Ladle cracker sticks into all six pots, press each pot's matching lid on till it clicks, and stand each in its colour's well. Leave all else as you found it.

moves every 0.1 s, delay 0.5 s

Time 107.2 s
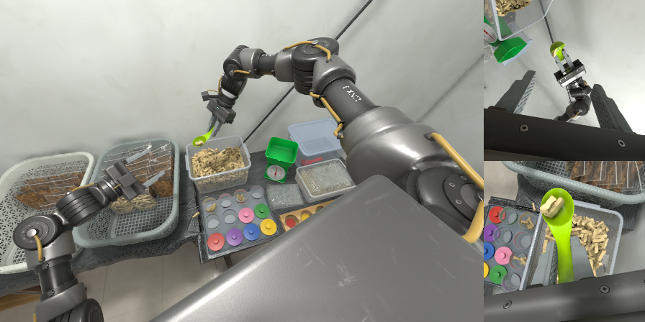C552 R469629386454584470436492576018e545552362 L427617338557515581460419543075e406635230 E470552

L483491477512499511500
L491495487507500506500
L496497495503500503500
L499499500
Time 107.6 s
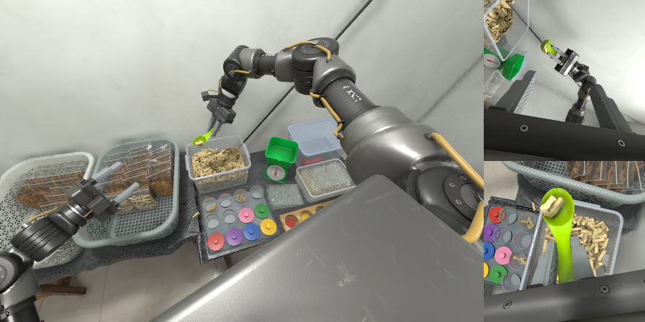C552 R469628386454584470436492576018e545551362 L415610322551506586485402515075e401636213 E470552

hold
hold
R507506501502502495500
R515514502505505490500
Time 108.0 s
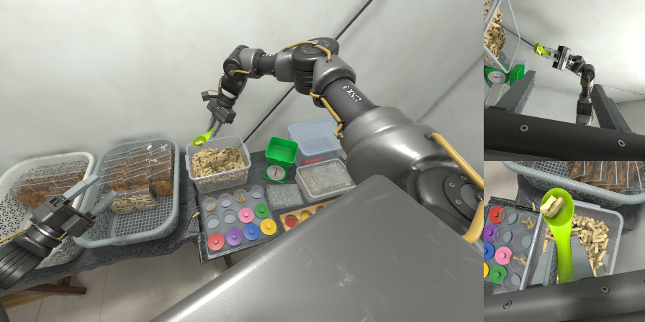C552 R469628386454584471436492576018e545551362 L409607313550500586500400500075e399636206 E470552

R524524503507508484500
R530530504509510480500
R532533505510511477500
R530535505510511477500
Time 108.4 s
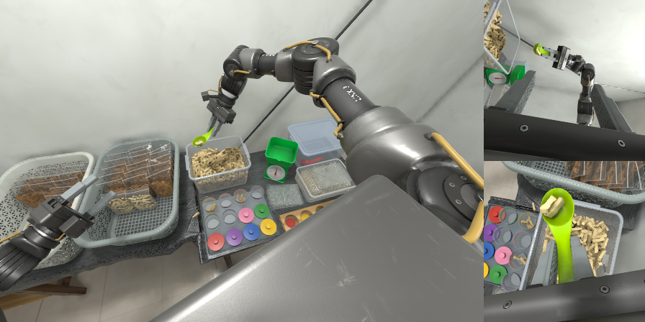C552 R470629386456585472436493577018e545551362 L409607313550500587500400500075e399636206 E470552

R525537503509510479500
R520541502509508481500
R511546501506505487500
R502548500504502493500
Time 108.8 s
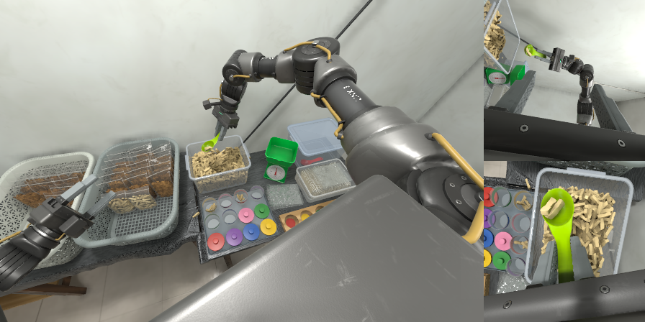C552 R480639387473595484444498583018e544552362 L408607313550500587500400500075e399636206 E470552

R495543497502500497500
R491535495502500498500
R488529494
R488527493500500501500
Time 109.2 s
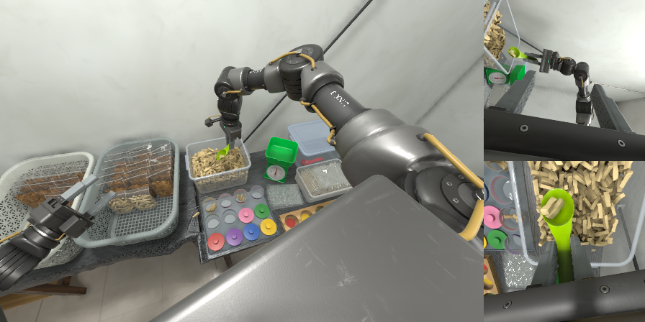C552 R490657389501600499456502590018e534559360 L409607313550500587500400500075e399636206 E470552

R487523493498500504500
R487519493496500508500
R486513493493500514500
R486509493491500518500
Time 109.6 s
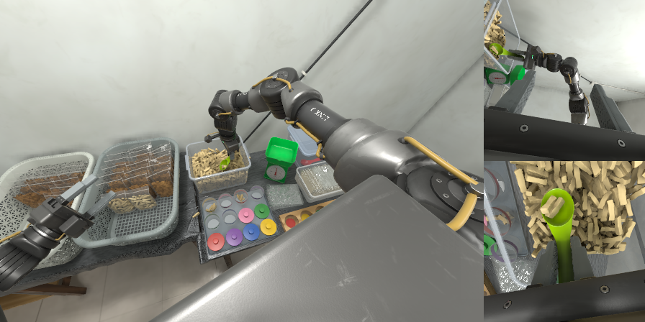C552 R487671387505600501456502590018e525570356 L408607313550500587500400501075e399636206 E470552

R486504493490500521500
R486500493489500522500
R488492494491500519500
R490486495492500515500
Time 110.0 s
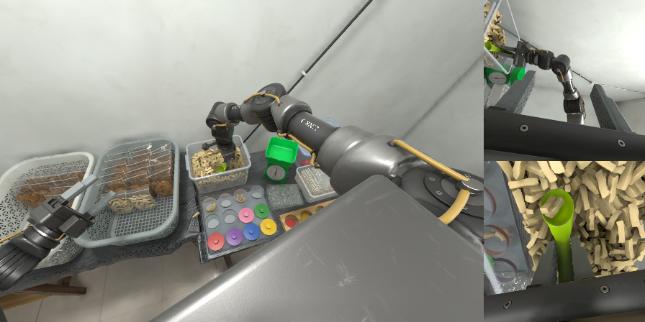C552 R482680385498600497456502590018e525577354 L409607313550500587500400500075e399636206 E470552

R495479498494503512500
R501475500495507510500
R508473504497516509500
R512473507497525507500
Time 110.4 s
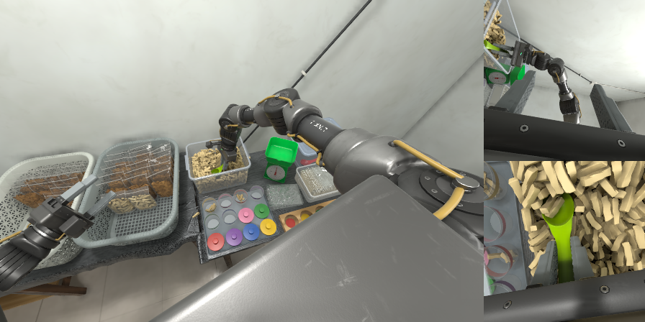C552 R476680382469593482456502590018e535580356 L408607313550500587500400500075e399636206 E470552

R512475506494530504500
R509477503489531500500
R503481499482530493500
R499485496476529488500
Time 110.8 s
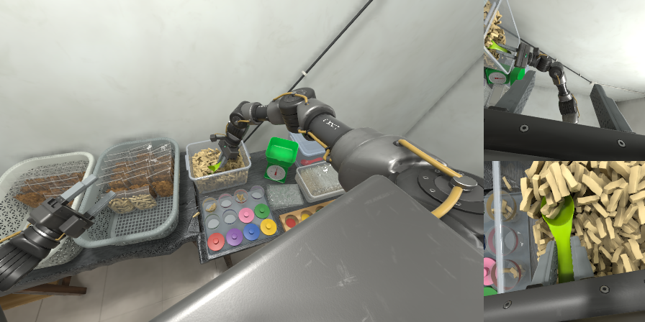C552 R476671382454587481466502594018e550579359 L409607313550500587500400500075e399636206 E470552

R497485496472529487500
R497485496472528487500
R497486498476523489500
R498490498483517491500
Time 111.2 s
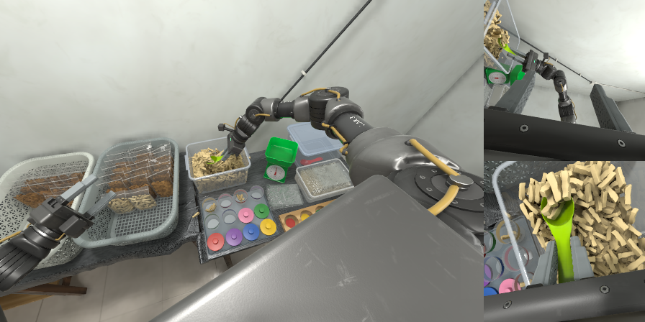C552 R479663384447584491503512599018e563578359 L408607313550500586500400500075e398636206 E470552

R498494499491510495500
R499498499
R500500500499500500500
hold
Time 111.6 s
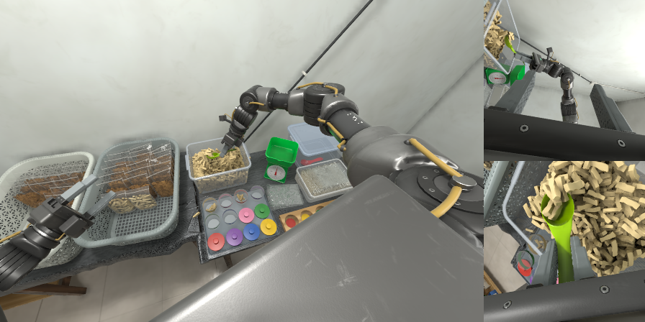C552 R479656382456587476548545576018e553575360 L409607313550500587500400500075e399636206 E470552

R500500500
hold
hold
hold
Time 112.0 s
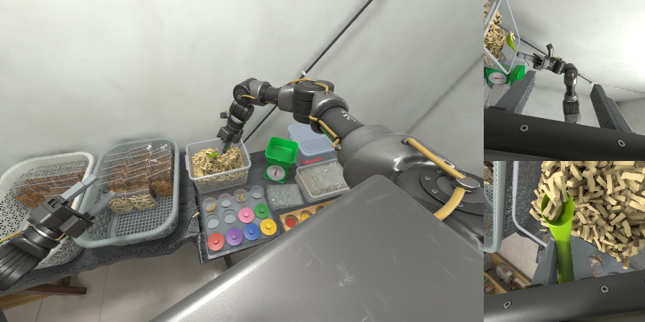C552 R478654382458587473556548567018e550574360 L409607313550500587500400500075e399636206 E470552

R499499492503500500500
R498499481506501500500
R496498466510501501500
R494497455512502502500
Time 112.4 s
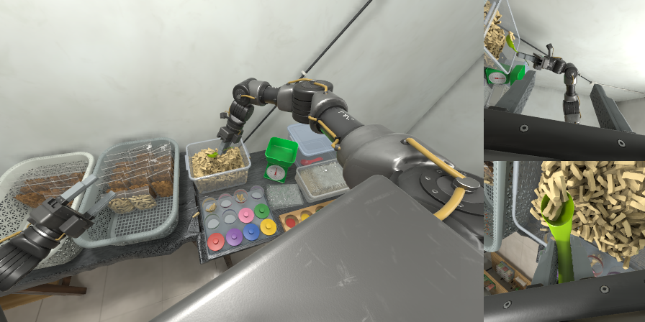C552 R478655382458587472556548567018e549574360 L409607313550500587500400500075e399636206 E470552

R492497448514502503500
R492496447515502503500
R491497447515502503500
R492499447514502502500
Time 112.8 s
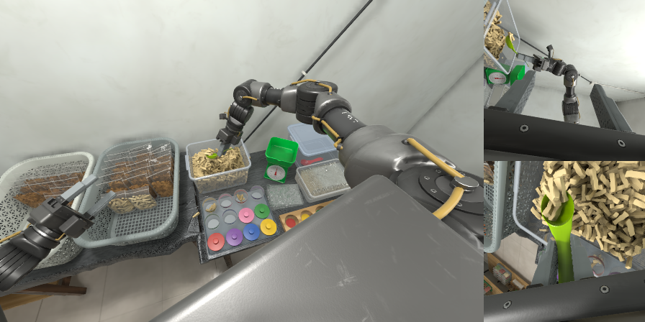C552 R478655377458588478556544570018e558576359 L409607313550500587500400500075e399636206 E470552

R494507449511502502500
R497514453508501501500
R501525454505500501500
R503532456502500500500
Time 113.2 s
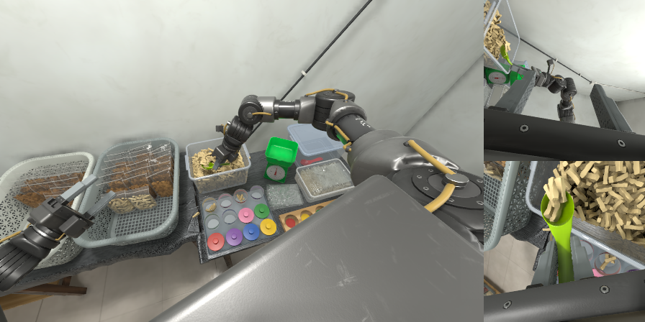C552 R475653357455589498558531576018e566581357 L408607313550500586500400500075e399636206 E470552

R505536456
R505535457
R504535457e502535477
R503534458499501502500e508534475
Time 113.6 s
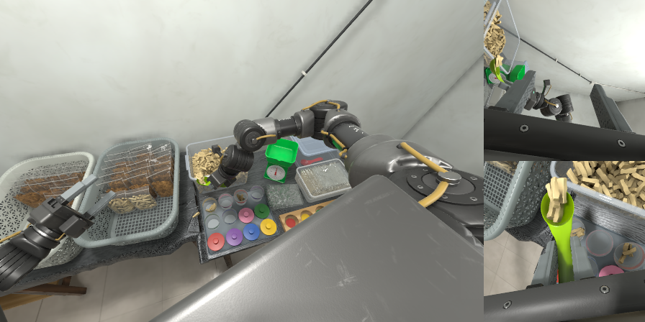C552 R473657337453588512559521578018e561591354 L409607313550500587500400500075e399636206 E470552

R501530462495508506500
R499523470491516511500
R496514480485525518500e547538452
R493506489481532523500e547536447
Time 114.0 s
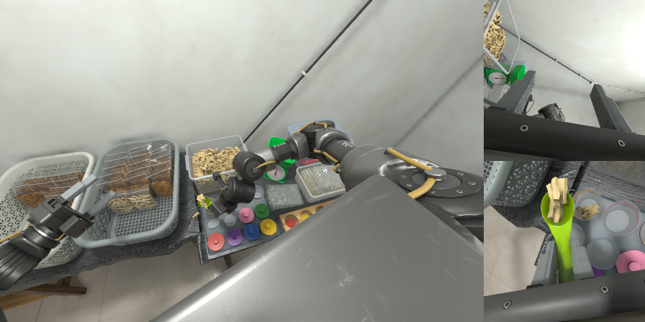C552 R474673317454588512559520578018e560605346 L409607313550500587500400500075e399636206 E470552

R493501498478535526500e539528451
R491498503476534527500
R491496506474531528500
R493494508472529528500
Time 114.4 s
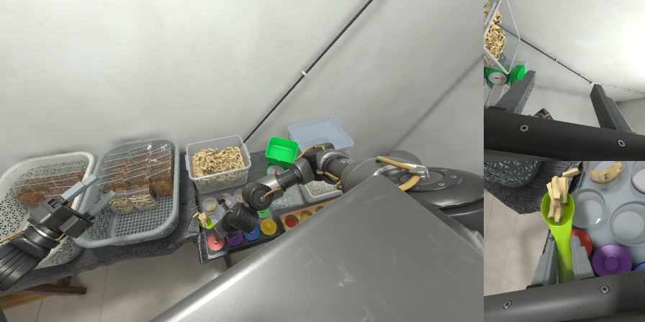C552 R474683304447584512567533566018e571619332 L409607313550500587500400500075e399636206 E470552

R497492509469526528500
R500491510467524529500
R504491511466520529500
R507491511465517529500e513501486
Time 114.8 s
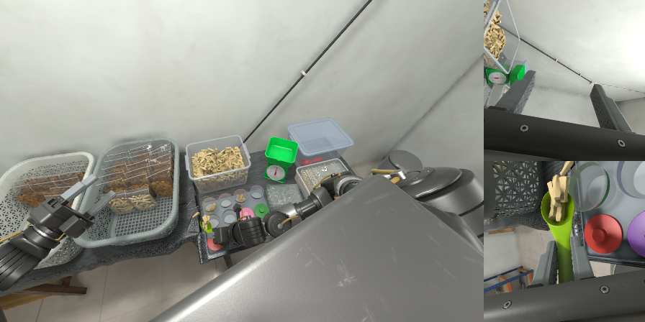C552 R470683303425564517566575509018e583629315 L408607313550500587500400500075e399636206 E470552

R509490513463514529500
R511490514463511529500
R513492514463508528500
R514493513464506528500
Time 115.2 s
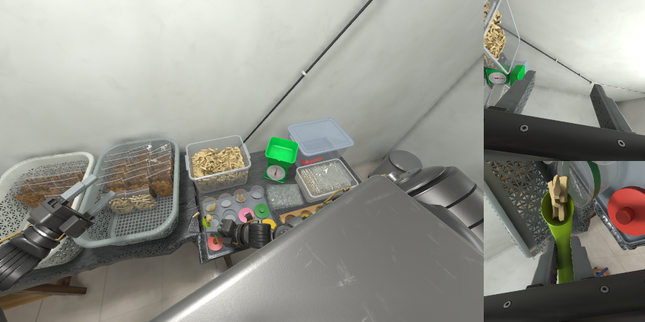C552 R470680306411540521527585454018e589631305 L408607313550500587500400500075e399636206 E470552

R511493510473503523500
R508492506483501518500
R503493503493501511500
R501494501498501506500
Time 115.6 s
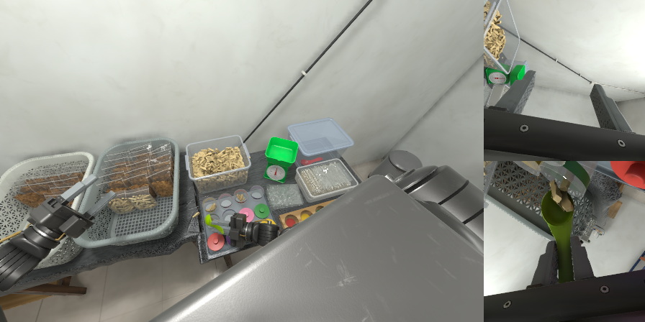C552 R474677311404516523490558419018e594632299 L409607313550500587500400500075e399636206 E470552

R500496500500500503500
hold
hold
hold
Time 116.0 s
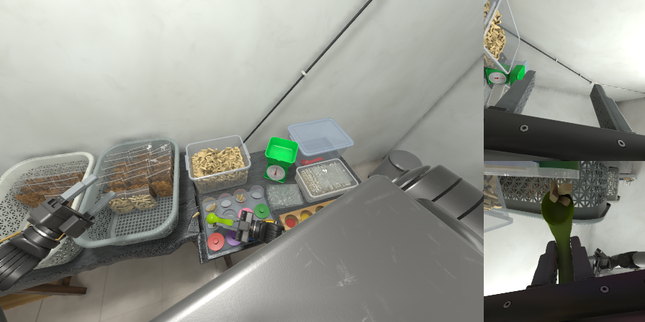C552 R478674314403494525475521406018e593634294 L408607313550500587500400500075e399636206 E470552

hold
R500500500
hold
R498501499505500496500
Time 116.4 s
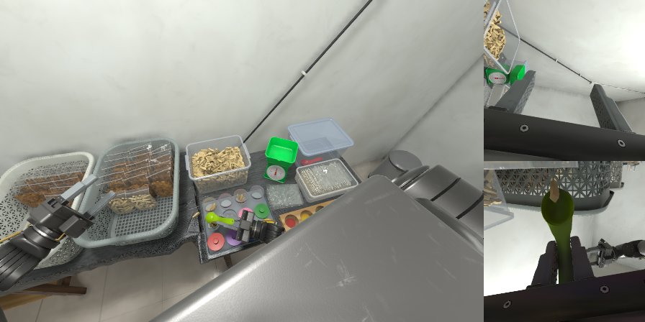C552 R478673314403491525474521406018e593634293 L408607313550500587500400500075e399636206 E470552

R495502496512500489500
R491505492521499481500
R487508489528498473500e500493520
R485510487533496470500e495494521
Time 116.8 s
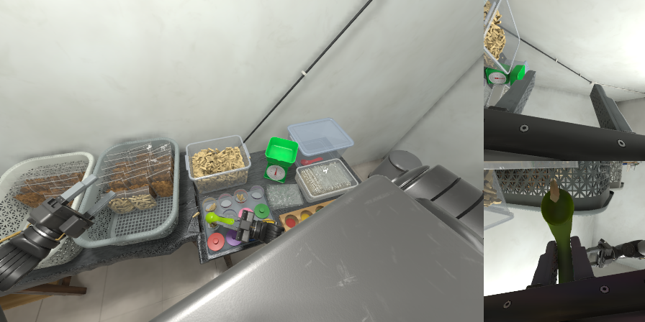C552 R478673314403492525474521406018e593634293 L409607313550500587500400500075e399636206 E470552

R487510487535493470500
R489510488535489471500
R491509488535486471500
R494508490534483472500
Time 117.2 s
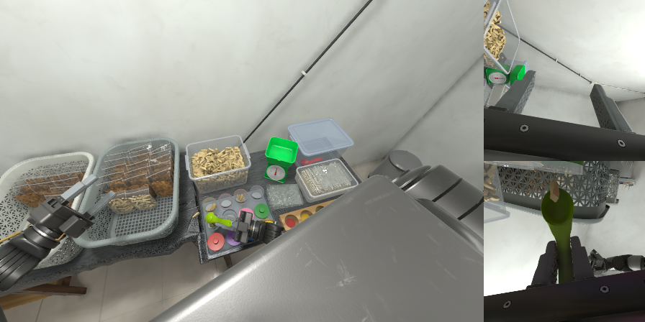C552 R474675312403509524484550415018e593632298 L408607313550500587500400500075e399636206 E470552

R496507491533481472500
R500507493532478473500
R503506494530475474500
R506505496528473474500e483489529
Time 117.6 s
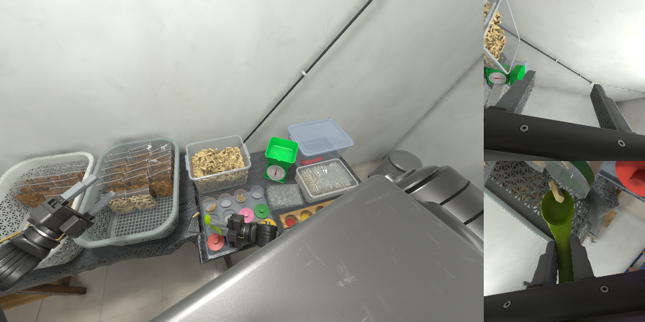C552 R470679307410537522522584450018e590631305 L409607313550500587500400500075e399636206 E470552

R508504498527472474500e480486533
R509501501525469475500e477482538
R509498504522466475500e471474545
R508492510519467477500e457461556
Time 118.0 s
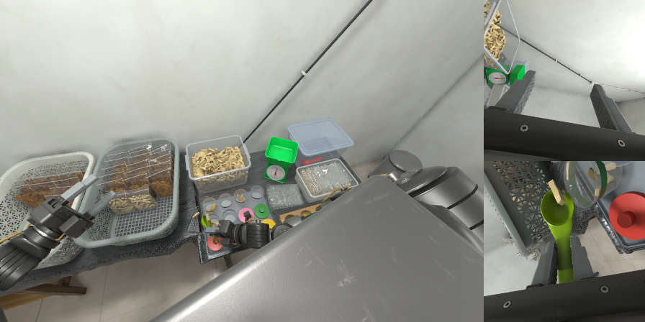C552 R469681304421557520558582495018e584630312 L409607313550500587500400500075e399636206 E470552

R507486519516472480500e447454556
R505479529511480485500e454455546
R501470538506489490500
R499464541502494494500
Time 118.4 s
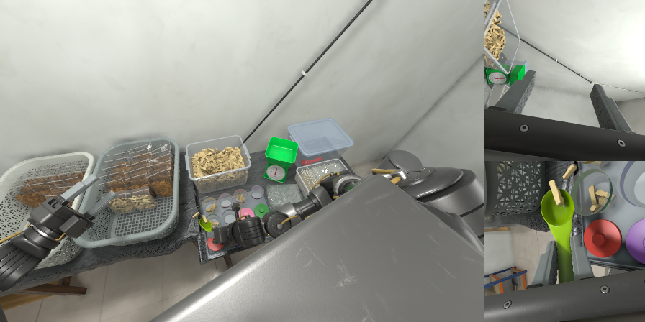C552 R472682303437576515572550548018e575622327 L409607313550500587500400500075e399636206 E470552

R498461543501496496500
R498460544501496496500
R497460544501496497500
R497463544501496496500
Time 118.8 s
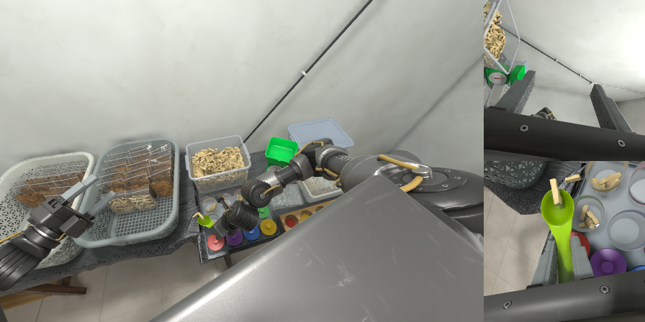C552 R475675312452587513557520579018e559605346 L409607313550500587500400500075e399636206 E470552

R499467545501495495500
R504476548502492493500e502461512
R510490552503490490500e501467509
R515499555504488487500
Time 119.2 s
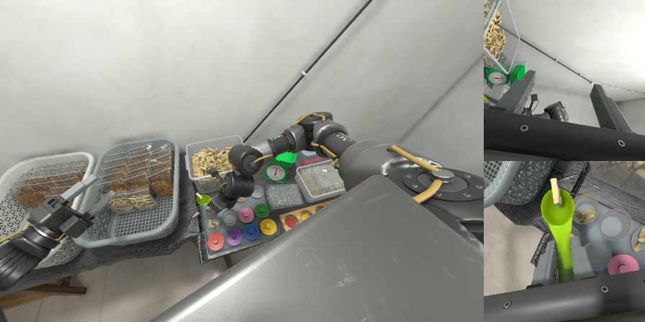C552 R473657332456589512552514584018e557588355 L408607313550500587500400500075e399636206 E470552

R516502556504487486500
R515503556504486486500
R514503556504486486500
R514503555505487485500
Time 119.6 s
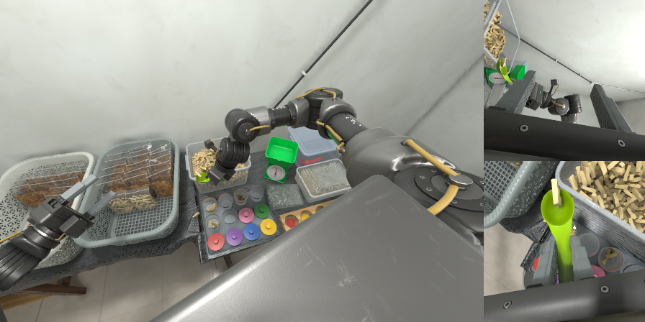C552 R474648349463592511545508589018e558573360 L409607313550500587500400500075e399636206 E470552

R514502556505487485500
R511509548504488487500
R508519538504491489500
R504532523503495491500
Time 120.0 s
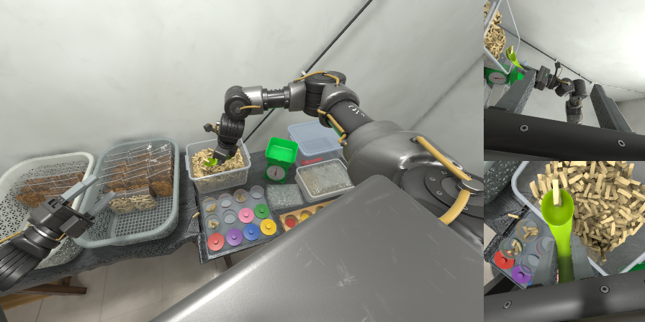C552 R481649371479597510528497596018e552566362 L408607313550500587500400500075e399636206 E470552

R499542510502498493500
R493543502501499496500
R489538499
R487531499
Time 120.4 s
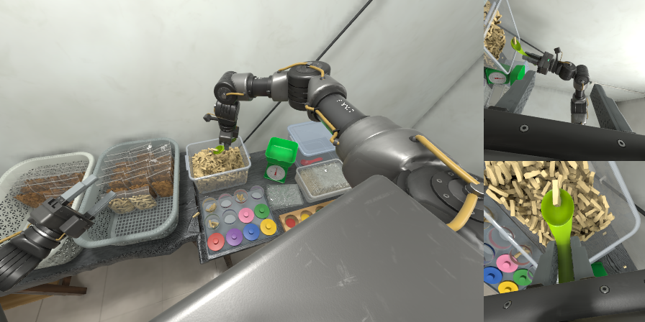C552 R486652392496599512509488599018e539564361 L409607313550500587500400500075e399636206 E470552

R486529499
R485524500501500504500
R484519500501499509500
R485513501501498515500
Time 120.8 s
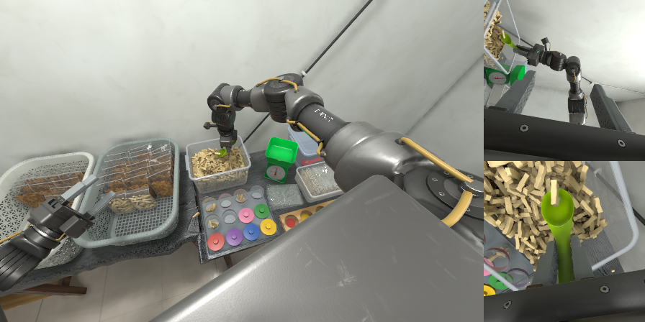C552 R484669397504599514505486599018e526573355 L409607313550500587500400500075e399636206 E470552

R485509502501497520500
R485504503501497523500
R484500502501497524500
R485493501501497522500
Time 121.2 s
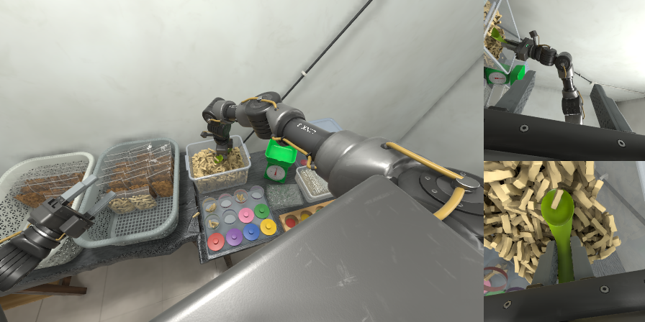C552 R479679397499599514505486599018e520581351 L409607313550500587500400500075e399636206 E470552

R488486500501497518500
R495479498499499514500
R503473494497502512500
R512470488494506510500
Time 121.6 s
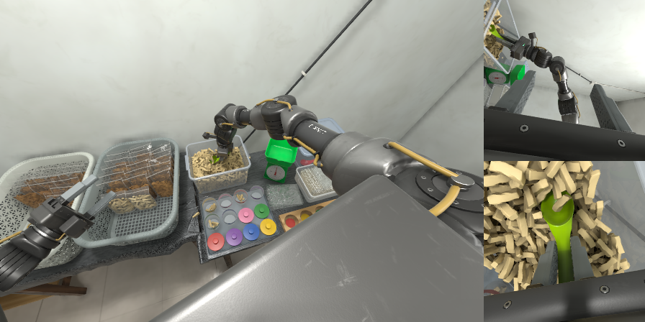C552 R473681398475596515505486599018e535584355 L408607313550500587500400500075e399636206 E470552

R519470480489511509500
R518473476482515505500
R513477477474518498500
R506480481468519493500
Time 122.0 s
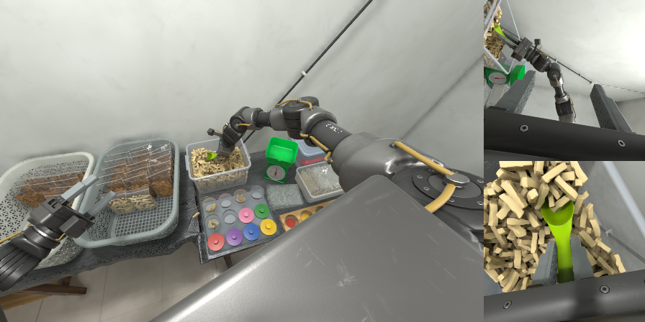C552 R471673397452586514507488599018e551584357 L409607313550500586500400500075e399636206 E470552

R503481483465520489500
R502484486468518489500
R502486489474514491500
R502492493483509494500
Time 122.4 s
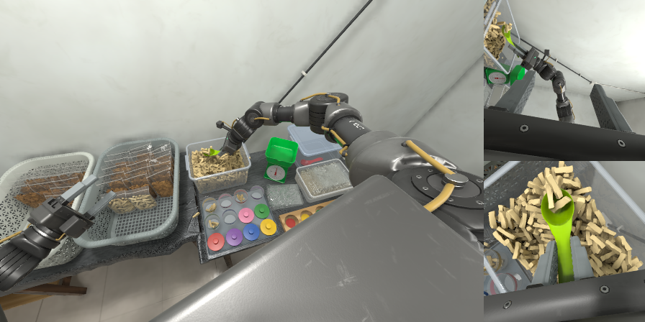C552 R476663390447584508524506597018e564580358 L408607313550500586500400500075e398636206 E470552

R501496497
R500499499
hold
hold
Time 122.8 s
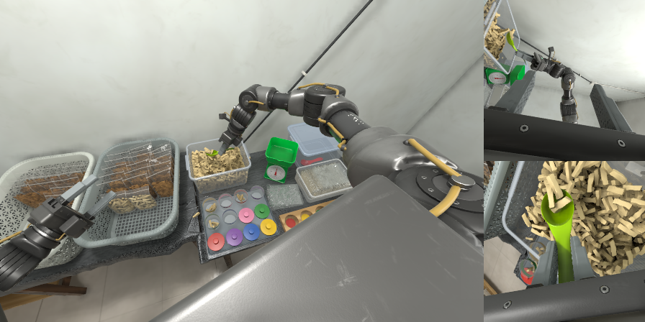C552 R479655383456588482550541576018e554575360 L409607313550500587500400500075e400636206 E470552

hold
R507500505504491498500
R514499510510480495500
R521497517516468492500
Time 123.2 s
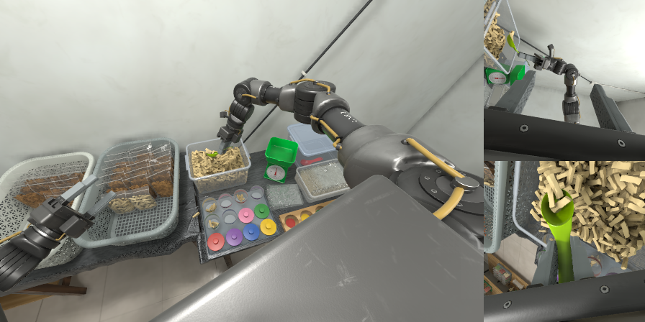C552 R478654382458587475556547569018e551574360 L409607313550500587500400500075e399636206 E470552

R525496522520459489500
R527493524522455487500
R525494523522456487500
R520505519519463489500
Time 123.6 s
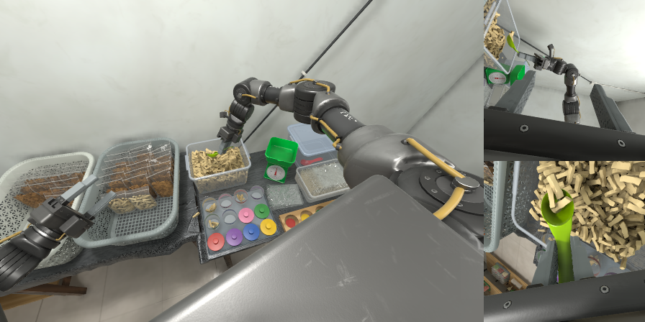C552 R480654383461589475550543575018e548571360 L408607313550500587500400500075e399636206 E470552

R513519513513473491500
R506536506507485493500
R500546502504495495500
R495545499
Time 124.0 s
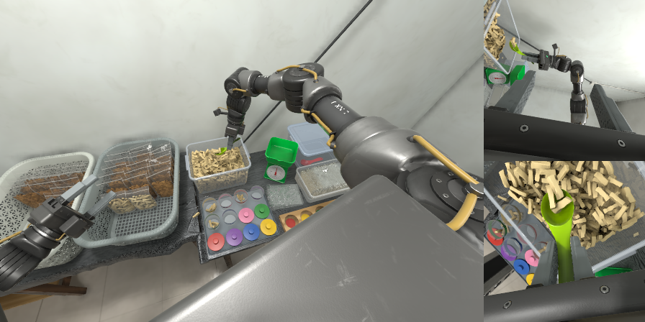C552 R490652392487598487504514599018e540560361 L409607313550500587500400500075e399636206 E470552

R491538497
R489532496
R487529496
R486525496500500502500
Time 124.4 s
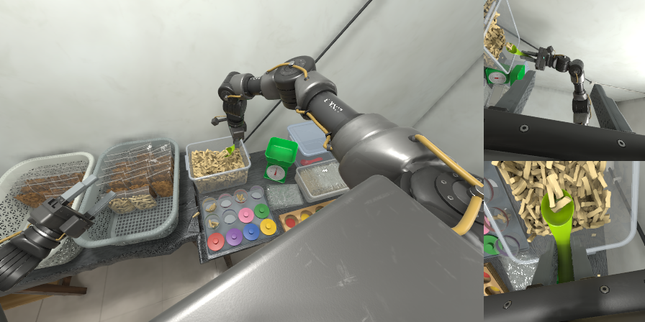C552 R494662397501600500472500596018e532566359 L408607313550500587500400500075e399636206 E470552

R485522496499500505500
R485517495497500510500
R485512495495500516500
R486507496494500521500
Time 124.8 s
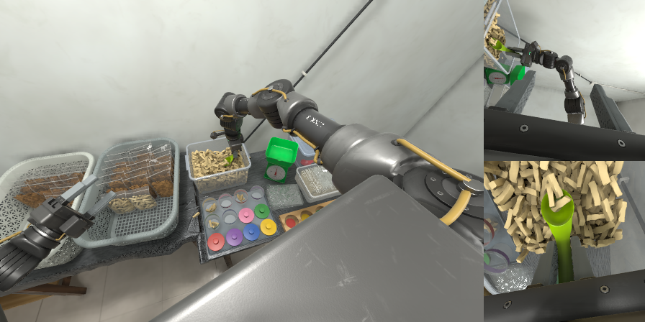C552 R491677396503600501472499596018e523577353 L408607313550500587500400500075e399636206 E470552

R487503496493500524500
R487496495494500522500
R487490496495500519500
R491482497496500514500
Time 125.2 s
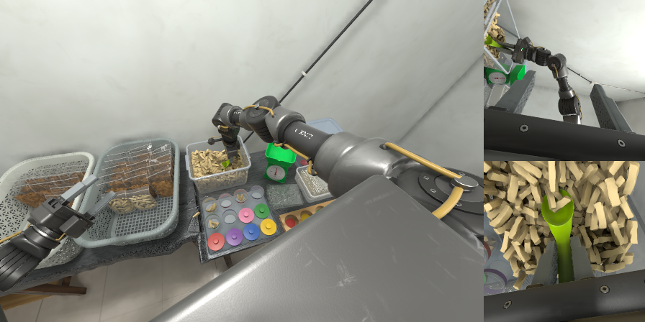C552 R485685394490599498472499596018e523583352 L409607313550500587500400500075e399636206 E470552

R496475498497501511500
R501468497498507509500
R505465494497514508500
R506463490495522507500
